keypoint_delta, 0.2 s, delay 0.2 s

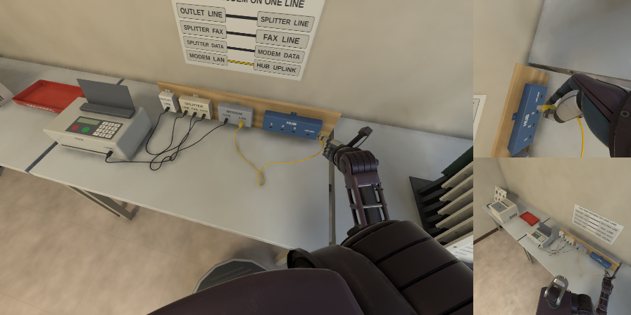R 293 492 419, -41 26 87, 70 71 12, 2, tips 9 26 105, 14 44 106, 6 37 55, -8 35 49, -18 34 44. Base. Head -19 55. Camera 655, 0 82 57, 100 0 0

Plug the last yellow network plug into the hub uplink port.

R502507491505539490505524492t503509498i501491497m500500499r500501499l500500500 B500500500
